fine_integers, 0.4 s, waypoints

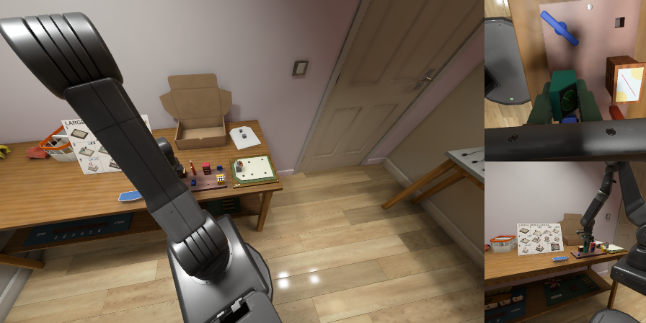R 418 10 69, 0 0 -100, 93 -36 0, 26. Base. Camera -101 -39 716, 56 -33 -76, -50 -87 0
41806,1033,6864,-25837,-17807,21,2593,0,0,0

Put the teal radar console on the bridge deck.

40730,-2504,12182,-27361,-15365,32,0,0,0,0
